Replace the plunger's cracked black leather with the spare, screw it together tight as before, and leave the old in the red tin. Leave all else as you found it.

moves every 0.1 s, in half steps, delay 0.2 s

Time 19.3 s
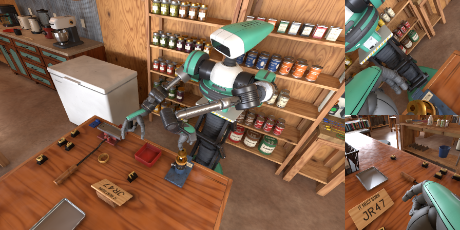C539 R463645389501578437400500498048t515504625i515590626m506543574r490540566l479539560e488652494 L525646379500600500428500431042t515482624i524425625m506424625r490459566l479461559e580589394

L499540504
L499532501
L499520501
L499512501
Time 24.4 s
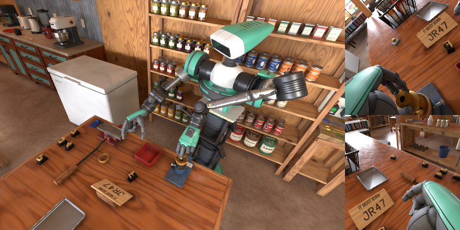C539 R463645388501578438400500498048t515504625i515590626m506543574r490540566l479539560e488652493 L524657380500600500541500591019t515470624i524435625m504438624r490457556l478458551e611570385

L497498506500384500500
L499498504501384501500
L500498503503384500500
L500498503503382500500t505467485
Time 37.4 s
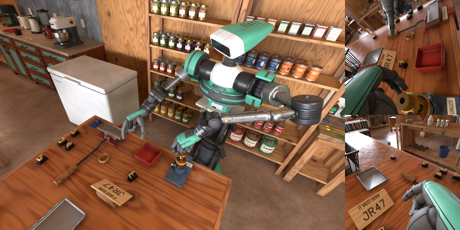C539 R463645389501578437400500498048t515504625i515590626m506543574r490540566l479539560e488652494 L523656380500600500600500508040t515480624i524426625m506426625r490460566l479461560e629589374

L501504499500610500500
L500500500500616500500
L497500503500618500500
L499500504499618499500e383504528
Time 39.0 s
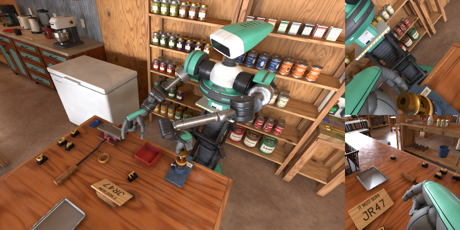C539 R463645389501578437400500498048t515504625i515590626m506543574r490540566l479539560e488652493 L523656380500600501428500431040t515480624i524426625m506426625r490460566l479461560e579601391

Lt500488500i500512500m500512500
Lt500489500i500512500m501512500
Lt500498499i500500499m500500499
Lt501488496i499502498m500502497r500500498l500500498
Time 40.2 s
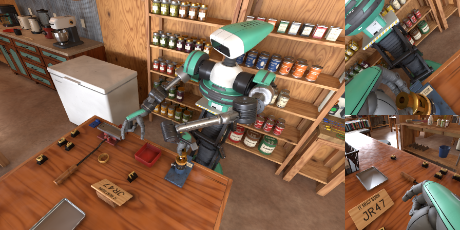C539 R463645389501578437400500498048t515504625i515590626m506543574r490540566l479539560e488652493 L523656380500600499447500415020t515472624i525438624m507436624r490460561l479460555e583601388

L500496500501380501500t507464484i496515495r500499498l500499498
L500496500501382501500e618466468
L501496499503382503500
L501496499502382504500i497516494r500499499l500499499e596448494
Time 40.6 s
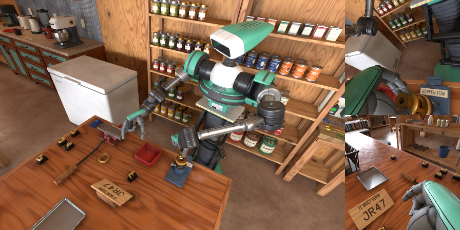C539 R463645389501578437400500498048t515504625i515590626m506543574r490540566l479539560e488652493 L523656380501600499525499403020t513472624i525438624m507436624r490459558l479460553e604597377

L500496500500382503500
L500494500500390503500e541406527
L497494503500400503500t506465485r499499499
L497494503500414503500
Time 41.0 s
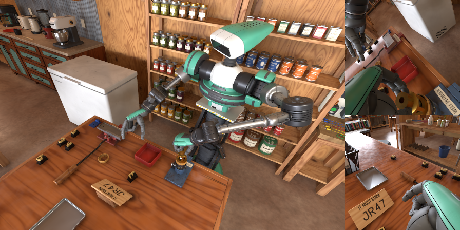C539 R463645389501578437400500498048t515504625i515590626m506543574r490540566l479539560e488652493 L523656380501600500588499452020t514471623i523437625m507436624r490458557l478459551e623587375

L499494501500430503500e458394571
L499494501500444500500e468436549
L500494503500452500500e480466530
L500494503500452500500e482478522
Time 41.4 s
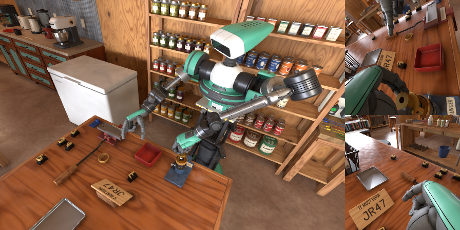C539 R463645388501578437400500498048t515504625i515590626m506543574r490540566l479539560e488652493 L523657380500600500599500512020t514472624i523437625m507436624r489457556l478458551e619565386

L500494503500444500500e483490512
L500494503500426500500e483512495
L499494501500410500500t508465485i498517493m498518492e475532480
L499496501500396500500e461552472
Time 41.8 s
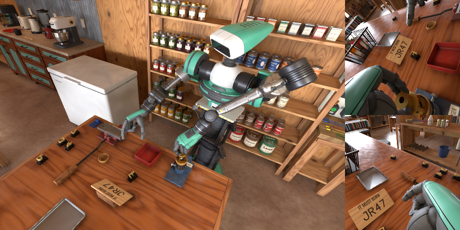C539 R463645388501578438400500498048t515504625i515590626m506543574r490540566l479539560e488652493 L523657380500600501589499545020t513471624i523437625m507435624r489457556l478458551e616561391

L499494501500388500500e440556479
L500496503500382500500
L499496504500382500500
L499496504501382499500
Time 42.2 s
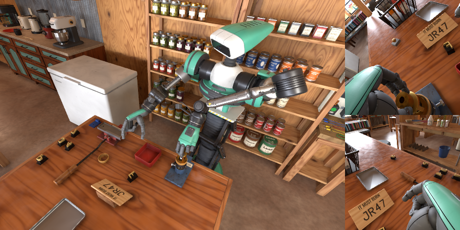C539 R463645389501578438400500498048t515504625i515590626m506543574r490540566l479539560e488652493 L523656380500600501541500591020t516471624i524437625m504436624r489457556l478458551e608569387

L500496503501382499500
L500496503501380499500
L502498504501380499500t504466484
L502498504503382500500
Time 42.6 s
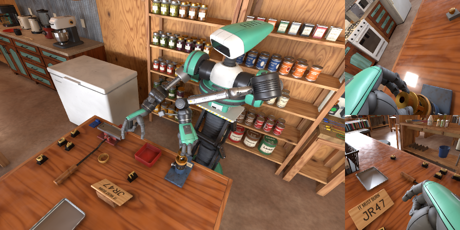C539 R463645389501578437400500498048t515504625i515590626m506543574r490540566l479539560e488652493 L523656379499600500462500592020t516471624i524437625m504437624r489457556l478458551e591575391

L502498504503388500500e454552517
L502498504503424500500
L502498504501466499500
Lt503466485i497518493
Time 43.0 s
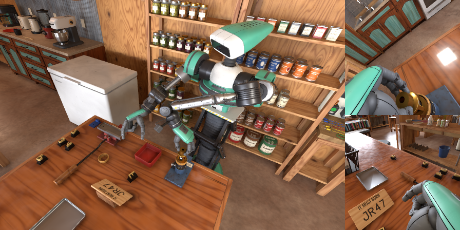C539 R463645388501578438400500498048t515504625i515590626m506543574r490540566l479539560e488652493 L523656379499600499410500544020t516471624i524437625m504437624r489457556l478458551e580586395

hold
hold
Lt501480494i498510497m501509497
Lt500498500i500501500m500501500
Lt500501500i500499500m500499500
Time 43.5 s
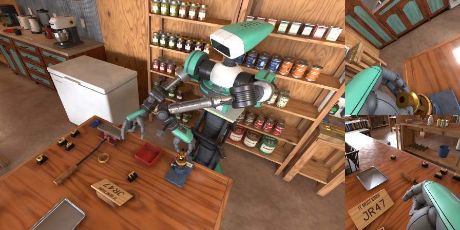C539 R463645388501578437400500498048t515504625i515590626m506543574r490540566l479539560e488652493 L523656380501600500402501520020t517471624i525437625m504437624r489457556l478458551e578588396

Lt500501500i500498500m499499500
Lt500501499m500498499
Lt499501500i500498500m500497500
Lt499508500i499492500m500492501r500502502l500501502
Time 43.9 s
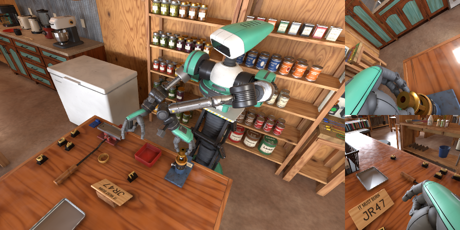C539 R463645389501578437400500498048t515504625i515590626m506543574r490540566l479539560e488652493 L523656380500600500402500521024t517474624i525434625m504435625r489457556l478458551e578588396

Lt498507500i499490500m501493501r500501504l500501503
Lt499505500i499494500
Lt499501500i499499500m502498500r500501506l501501505
L500498500500522500500
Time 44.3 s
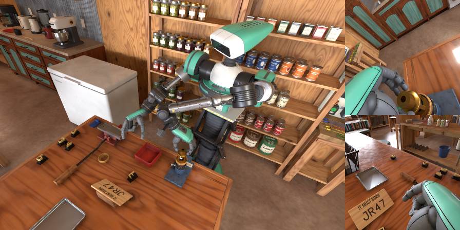C539 R463645389501578437400500498048t515504625i515590626m506543574r490540566l479539560e488652494 L523656380500600500402500521039t516481624i524425625m505427625r490459559l478459554e578588396

L500498500500564500500m501499500r500501505l501501504
L500498500500600500500r500500502e541450486
L501498501499614501500r500500502
L501498501499616501500e568464465
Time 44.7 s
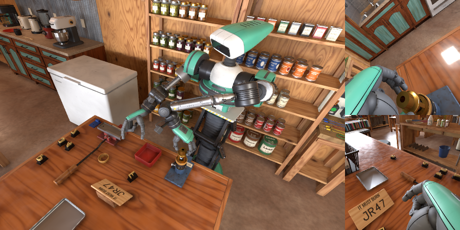C539 R463645389501578437400500498048t515504625i515590626m506543574r490540566l479539560e488652493 L523656380500600500408500539040t515481624i524426625m506426625r490460564l478461558e580586395

L501498501499616499500
L500498500499616499500
L500498500500616500500
L501500501500616500500e598490463
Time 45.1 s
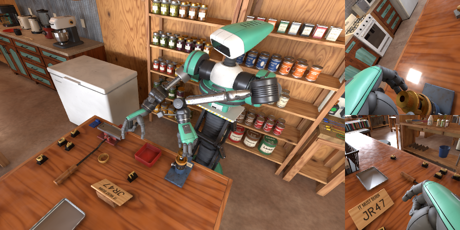C539 R463645389501578437400500498048t515504625i515590626m506543574r490540566l479539560e488652493 L523656380500600500474500596040t515481624i523426625m506426625r490460566l479461559e592578389

L503500500499616501500
L503498500499616501500e599512470
L503500497500614500500
L501500496500606500500
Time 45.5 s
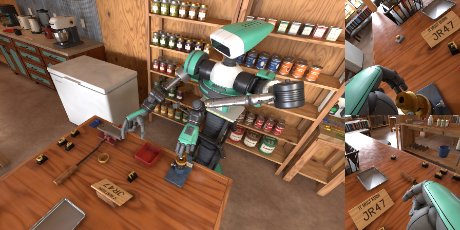C539 R463645389501578437400500497048t515504625i515590626m506543574r490540566l479539560e488652494 L523656380500600500543500590040t515481624i523426625m506426625r490460566l479461559e611576382

L501500496500594500500e552528486
L500500497500584500500
L497500497500580500500e526556481
L497500497501580501500e516590474
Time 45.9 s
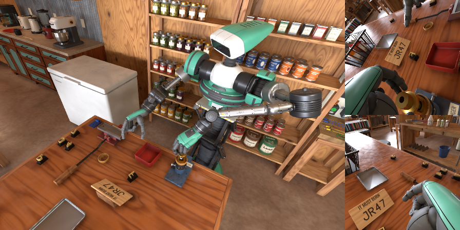C539 R463645389501578437400500498048t515504625i515590626m506543574r490540566l479539560e488652493 L523656380501600500596499530040t515481624i523426625m506426625r490460566l479461559e626581377

L501504496500582500500e503606476
L504504496500590500500e481598485
L504504498500602500500
L500502503500610500500
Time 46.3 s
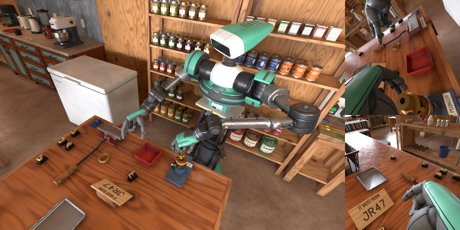C539 R463645389501578437400500498048t515504625i515590626m506543574r490540566l479539560e488652493 L523656380500600500596500474040t515481624i523426625m506426625r490460566l479461559e629596373

L497500503500614500500
L497500503499618499500e389514522
L500500503499618499500
L500500503499618499500e378486545
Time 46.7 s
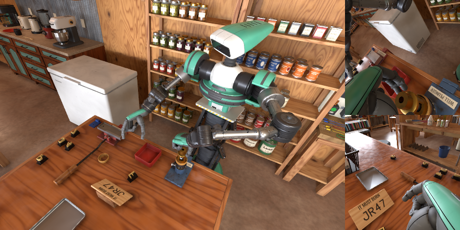C539 R463645389501578437400500498048t515504625i515590626m506543574r490540566l479539560e488652493 L523656380500600501552501414040t515481624i523426625m506426625r490460566l479461559e617608373

L500502503499618499500
L499498501496612499500
L499498501496600499500e414478557
L500498500496588499500e437452553
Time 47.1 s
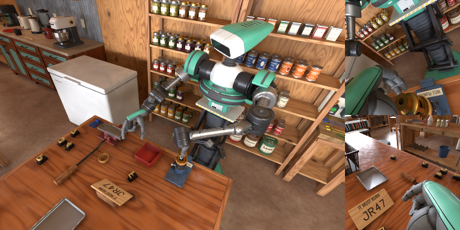C539 R463645389501578437400500498048t515504625i515590626m506543574r490540566l479539560e488652494 L523656380499600502473501404040t515481624i523426625m506426625r490460566l479461559e593607381

L501496499496562499500e456454538
L501494496
hold
L501498496497500500500
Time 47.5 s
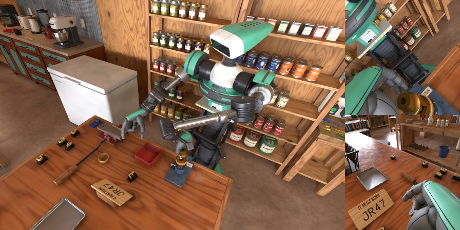C539 R463645389501578437400500498048t515504625i515590626m506543574r490540566l479539560e488652493 L523656380500600501428501430040t515481624i523426625m506426625r490460566l479461559e580601391

L501500499
hold
hold
Lt500496500i500503500m500504500
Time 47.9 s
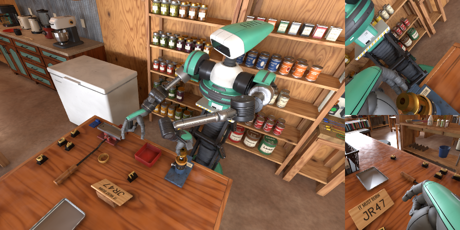C539 R463645389501578437400500498048t515504625i515590626m506543574r490540566l479539560e488652493 L523656380500600500428500431040t515481624i523426625m506426625r490460566l479461559e579600391

Lt500491500i500509500m500509500
Lt500489500i500511500m500512500
Lt500489500i500511500m500511500
Lt500496499i500500499m500500499r500500499
Lt502483494i499504498m499505496r500500497l500500498
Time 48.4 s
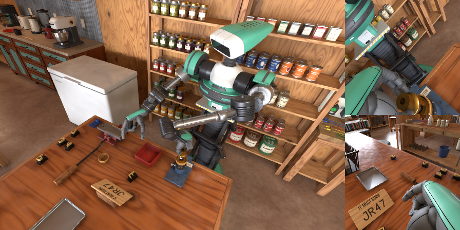C539 R463645389501578437400500498048t515504625i515590626m506543574r490540566l479539560e488652493 L523656380500600500428500431026t515475625i524434625m507434625r490460566l479461559e579600391

Lt503469487i498510495m499512493l501500497
Lt504464485i498514495m499514493r500500497
L502498504501488499500t504464485i498516495m499517493r500500497l501499498
L502498504500446500500r500500497l501499498
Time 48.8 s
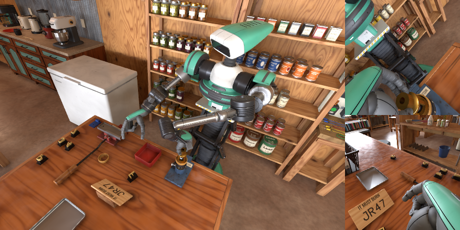C539 R463645389501578437400500498048t515504625i515590626m506543574r490540566l479539560e488652493 L523656380500600500428500430021t515472624i523436624m506436624r490460564l479461557e579600391

L501498501501406501500t504464484r500500497l500500498e564494453
L501498501501386501500r500499497l500500498
L501498501501382501500e607484438
L501498501501380501500i497516494r500499497l500499498
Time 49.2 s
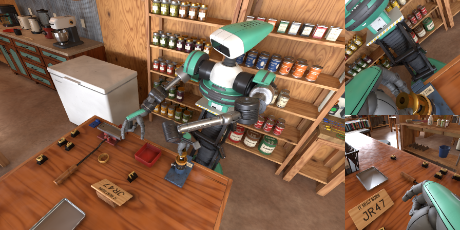C539 R463645389501578437400500498048t515504625i515590626m506543574r490540566l479539560e488652493 L523656380500600499454499411020t515472624i524437625m505437624r490460561l479460555e585600387

L500498500501380501500
L501498499501380501500
L501498499500382503500r500499499l500499499
L501496499500384503500e593450497
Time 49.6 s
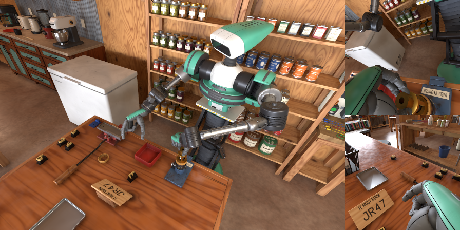C539 R463645389501578437400500498048t515504625i515590626m506543574r490540566l479539560e488651494 L523656380501600499533499406019t513471624i524437625m505437624r490459557l478459552e606597376

L500496500502388504500
L500496500502402504500t507465485m501517492r500499499e537420521
L499494501500414503500
L497494503501422501500e475386553
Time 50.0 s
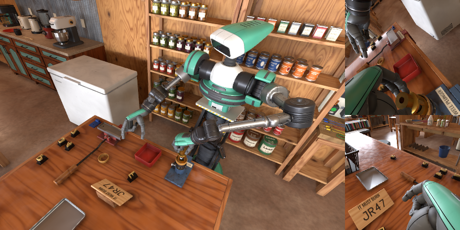C539 R463645389501578437400500498048t515504625i515590626m506543574r490540566l479539560e488652494 L523656380501600500591499458019t513471624i524437625m505437625r490458557l478458551e624589375

L499494504501430501500
L499494504500436500500e449400572
L499494504500438500500e455434557
L499494504500432500500e470472529
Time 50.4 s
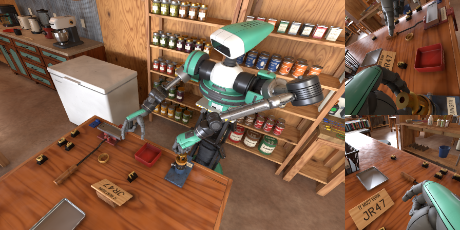C539 R463645388501578438400500498048t515504625i515590626m506543574r490540566l479539560e488652493 L523656380500600501599500512020t514471624i525437625m506436625r490458556l478458551e622568384

L499496504500420500500e477504501
L499496504500408500500i496517493e474530481
L499496504500396500500e459550473
L497496503500386500500e440556479
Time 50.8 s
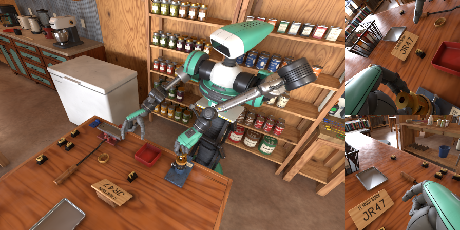C539 R463645388501578437400500498048t515504625i515590626m506543574r490540566l479539560e488652493 L523656380501600500582499557020t513471624i525437625m506436625r490458556l478458551e615561390

L499496504500382500500
L499496504500382500500
L499496504500382500500t508466485i497518493
L500496503501382501500
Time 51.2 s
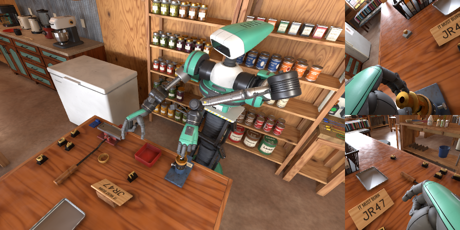C539 R463645389501578438400500498048t515504625i515590626m506543574r490540566l479539560e488652493 L523656380500600500521500598020t514471624i524436625m506436625r490458556l478458551e604571387

L500496503503382500500
L500498503503382500500
L500498503503380500500e437552523
L500498503500386500500
